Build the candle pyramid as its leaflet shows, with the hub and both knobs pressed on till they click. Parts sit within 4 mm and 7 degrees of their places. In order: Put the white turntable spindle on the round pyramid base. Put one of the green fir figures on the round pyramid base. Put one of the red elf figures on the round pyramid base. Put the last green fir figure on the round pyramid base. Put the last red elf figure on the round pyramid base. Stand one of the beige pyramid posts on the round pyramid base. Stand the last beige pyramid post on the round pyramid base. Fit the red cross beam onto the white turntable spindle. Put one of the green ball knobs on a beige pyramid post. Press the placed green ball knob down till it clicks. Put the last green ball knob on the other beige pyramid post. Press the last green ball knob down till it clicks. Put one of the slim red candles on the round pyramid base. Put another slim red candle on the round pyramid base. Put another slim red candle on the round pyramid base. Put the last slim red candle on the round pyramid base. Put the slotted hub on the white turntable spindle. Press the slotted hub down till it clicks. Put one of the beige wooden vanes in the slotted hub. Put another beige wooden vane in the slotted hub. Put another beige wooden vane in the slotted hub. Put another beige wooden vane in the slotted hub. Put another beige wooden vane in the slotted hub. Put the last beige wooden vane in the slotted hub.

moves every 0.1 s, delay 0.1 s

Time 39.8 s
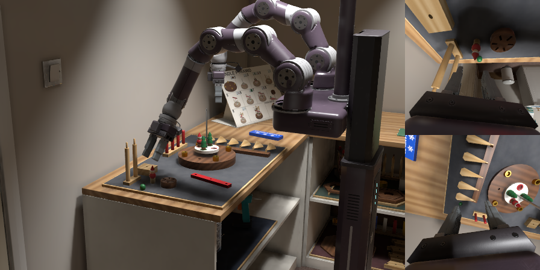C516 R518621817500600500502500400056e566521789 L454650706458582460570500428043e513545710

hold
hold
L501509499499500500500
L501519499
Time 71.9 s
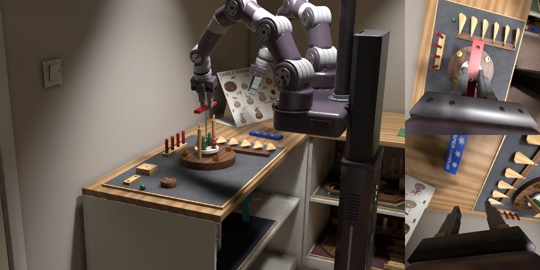C516 R557620858466594500501500400056e597520809 L507618775513594531592501460023e535517718

L500504499
L501504499
L501504498
L502504498
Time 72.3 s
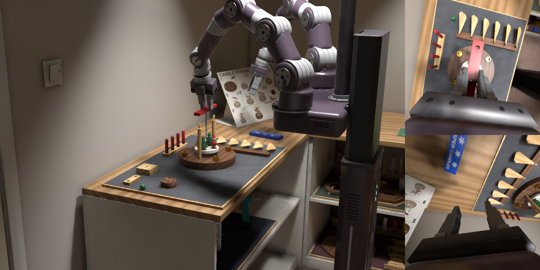C516 R557620858466594500501500400056e597520809 L507620775513594532592501460023e534518718

L502504498
L501504498
L501504498
L501504498
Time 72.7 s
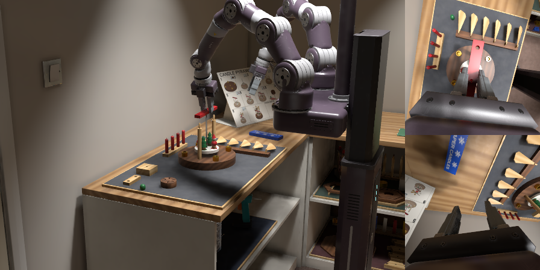C516 R557620858466594500501500400056e597520809 L507622774513594532592501460023e534520719

L502504498
L502504498
L502504498
L502504498
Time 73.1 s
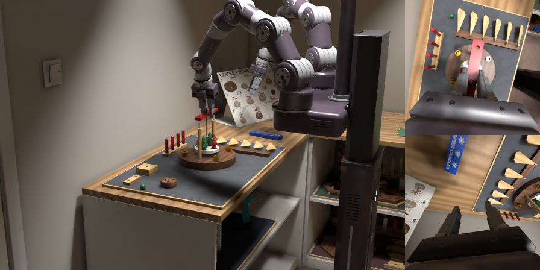C516 R557620858466594500501500400056e597520809 L508624774513594532592501460023e533521719

L501503498
L501504498
L501504498
L501504498
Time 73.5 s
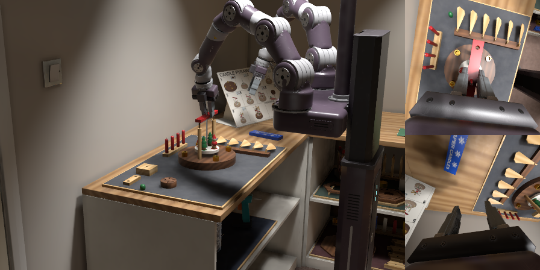C516 R557620858466594500501500400056e597520809 L508627774513594532592501460023e533522720

L500504499
L500504499
L501504499
L501505498
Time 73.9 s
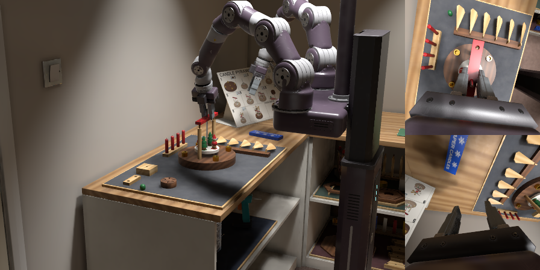C516 R557620858466594500501500400056e597520809 L508629774513594531592501460023e532523720

L500505499
L500504499
L500504499
L500504499500500501500
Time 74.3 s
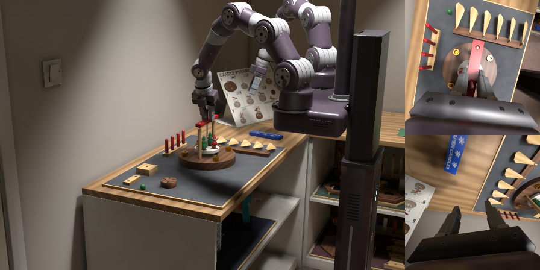C516 R557620858466594500501500400056e597520809 L508631774513594532592501460023e532525721

L501504499
L501503498
hold
hold
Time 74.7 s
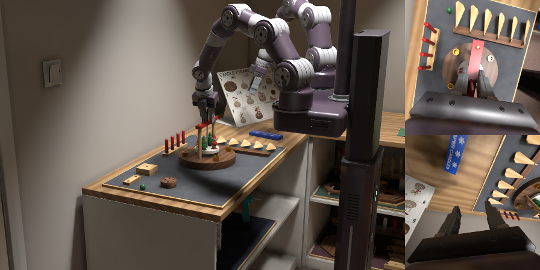C516 R557620858466594500501500400056e597520809 L508633774512594532592501460023e531526722

hold
L501500499500500500511
hold
hold
hold
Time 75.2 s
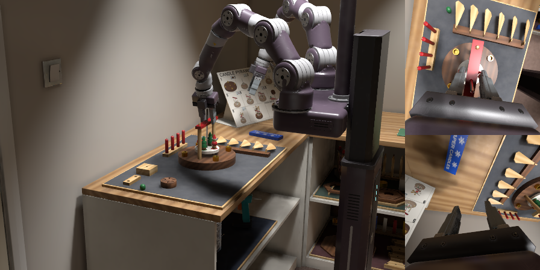C516 R557620858466594500501500400056e597520809 L509633774513594531592501460034e531526722

L500494498
L500486498
L496479491498504501500
L489475476495512502500
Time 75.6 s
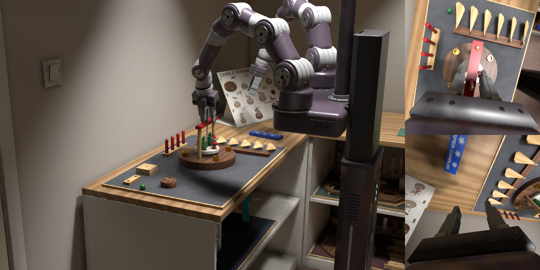C516 R557620858466594500501500400056e597520809 L508631774512594532592501460034e532524721

L480479461493519504500
L473489450491524506500
L468500446491525507503
L466509446492524507500
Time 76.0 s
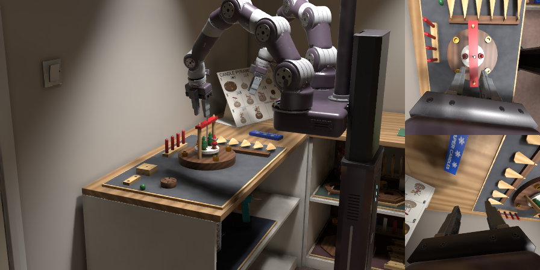C516 R557620858466594500501500400056e597520809 L500623760513597520578502438034e530519714

L465517448493522507500
L465523450493519507500
L465527452494517507500
L465527454496517507500
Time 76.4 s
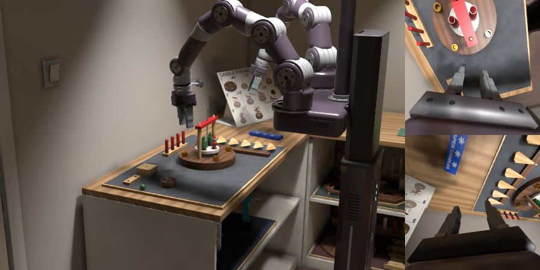C516 R557620858466594500501500400056e597520809 L485629738508599507554501416037e522522708

L465527453496517508500
L464527453496517508500
L464527454497516508500
L465527455497516508500
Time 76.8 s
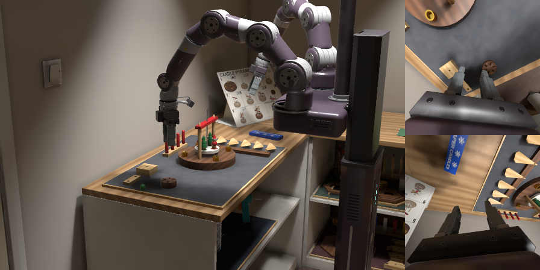C516 R557620858466594500501500400056e597520809 L470641719499600501532501405037e512531700

L465527455498516508503
L465526456498516509500
L470527461499514508500
L479530472499510506500
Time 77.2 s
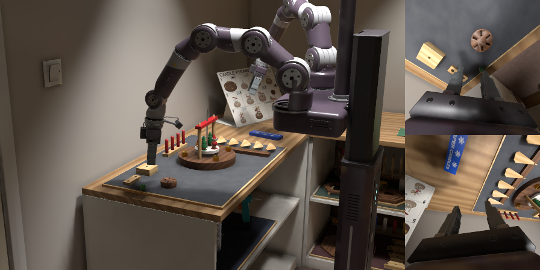C516 R557620858466594500501500400056e597520809 L454653701488599500508501400040e504541690

L488528484499506504500
L495522493
L499513498
L501505499
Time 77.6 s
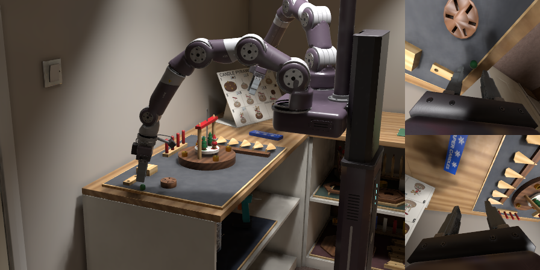C516 R557620858466594500501500400056e597520809 L448664693483599501498500400040e500552686

hold
hold
hold
L501507499
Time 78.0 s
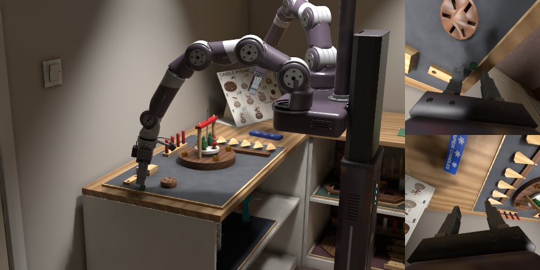C516 R557620858466594500501500400056e597520809 L448666693483598501498500400040e500553686

L501514499500501500500
L501515499
L501512499500500500500
hold
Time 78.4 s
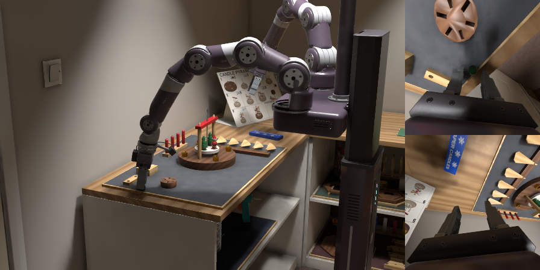C516 R557620858466594500501500400056e597520809 L448670693483599501497500400040e499558686

L501501500
hold
L501500500500500500460
hold
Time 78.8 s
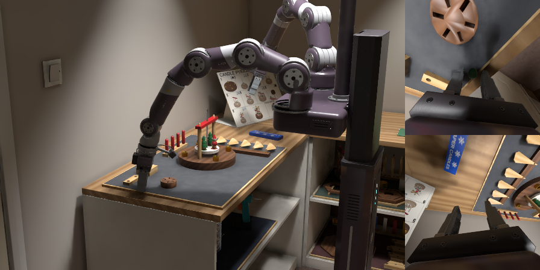C516 R557620858466594500501500400056e597520809 L448672693483599500498500400040e499559686

L500499499
hold
hold
hold
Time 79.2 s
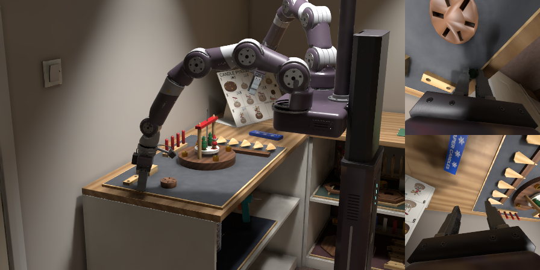C516 R557620858466594500501500400056e597520809 L448672693483599500498500400018e499559686

L501491500
L503481502500501500500
L512472512500504500500
L521467524500508500500
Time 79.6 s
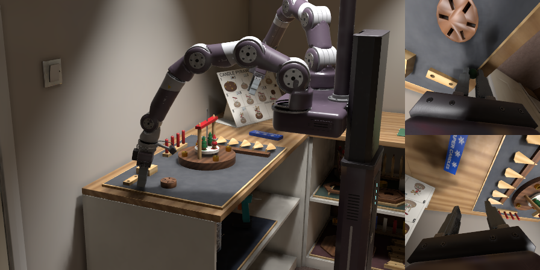C516 R557620858466594500501500400056e597520809 L449667694483599501496500400018e500556686

L528466534500511499500
L532467540500513499500
L534468542500513499500
L534469542501513499500
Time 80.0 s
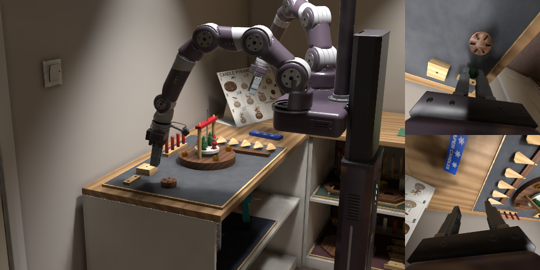C516 R557620858466594500501500400056e597520809 L461653709483598503480499402018e507540694

L535469541501514499500
L534468541500514499500
L534468542500513499500
L535469542501513499500
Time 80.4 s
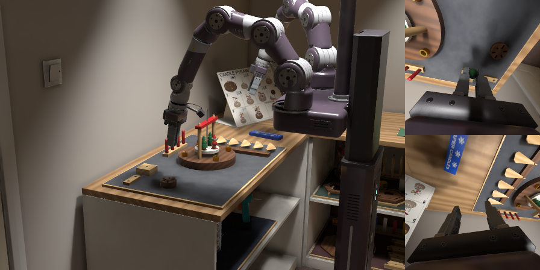C516 R557620858466594500501500400056e597520809 L476640726484599506461499408018e518527703

L535469541501514499500
L534468541501514500500
L533469539500513499500
L530474536500512499500
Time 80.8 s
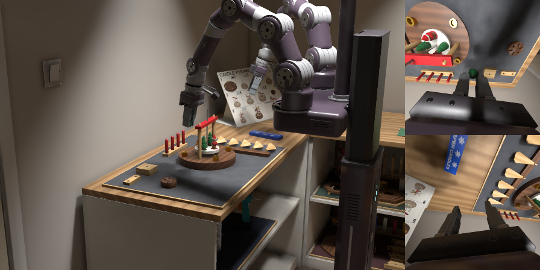C516 R557620858466594500501500400056e597520809 L490626744485598510444500417018e531517709

L522490527501509499500
L514506517501506499500
L507512507
L502508502
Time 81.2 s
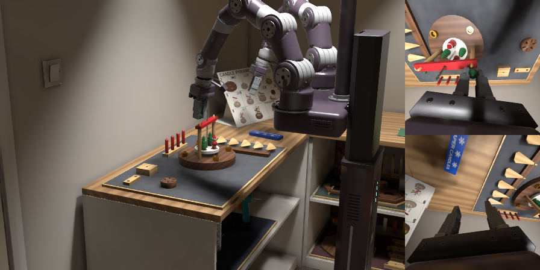C516 R557620858466594500501500400056e597520809 L499624754487599511435500424018e537514714

L501504499
L501501499
hold
hold
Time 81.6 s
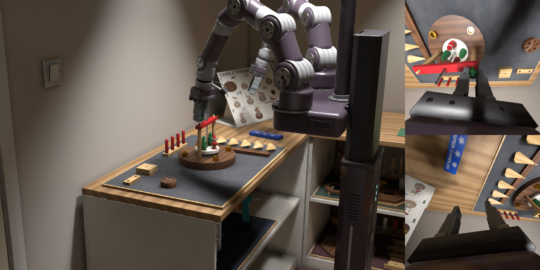C516 R557620858466594500501500400056e597520809 L499626755487599511435501424018e537516715

hold
L500500499
L500502499
L501503499
L501504499
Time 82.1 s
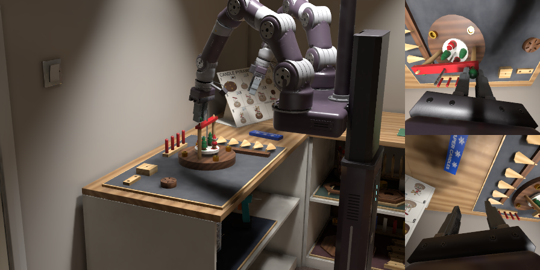C516 R557620858466594500501500400056e597520809 L499627755488599511435500424018e536516715

L501504499
L500504498
L500505498
L501505499
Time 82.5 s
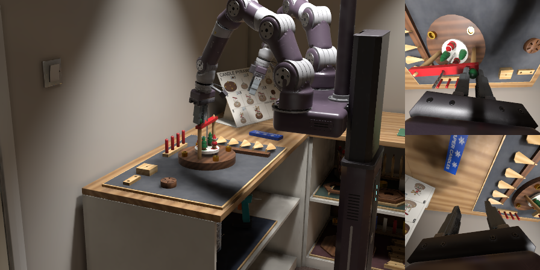C516 R557620858466594500501500400056e597520809 L499629755488599511435500424018e536518716

L501503499
hold
hold
L500500499500500500511
hold
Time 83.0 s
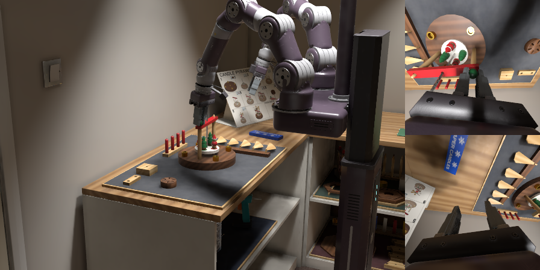C516 R557620858466594500501500400056e597520809 L499630755487599511435500424018e535518716

hold
hold
L501496499
L500490499
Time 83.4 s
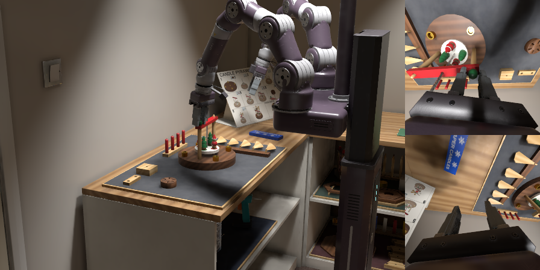C516 R557620858466594500501500400056e597520809 L499630755487599511435500424029e535519716

L498486500
L496487501
L496490501
hold
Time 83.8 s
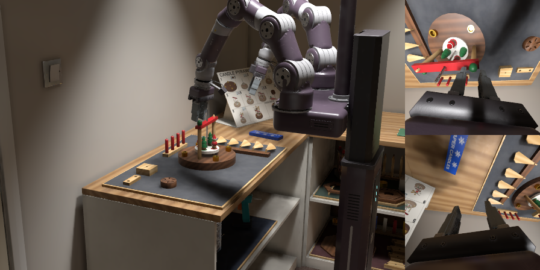C516 R557620858466594500501500400056e597520809 L497625755487599511435500424029e536516715

hold
hold
L501499499500500500470
hold
hold
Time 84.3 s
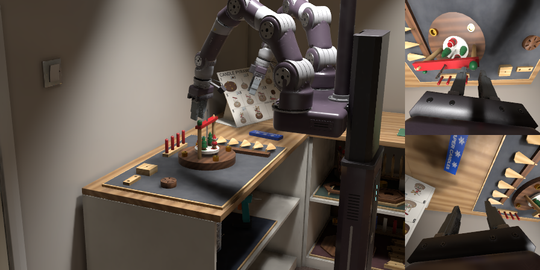C516 R557620858466594500501500400056e597520809 L497625756487599511435500424016e536516715

hold
L500502499
L500506499
L501508498
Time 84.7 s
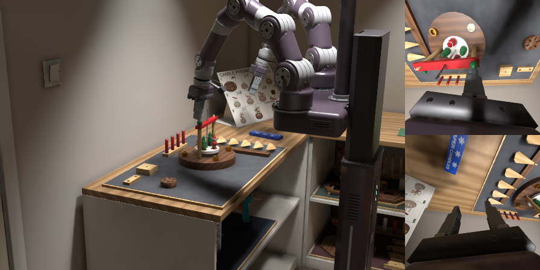C516 R557620858466594500501500400056e597520809 L497625756487599511435500424000e536516715

L501510497
L501512498500500500500
L501515498
L501516497
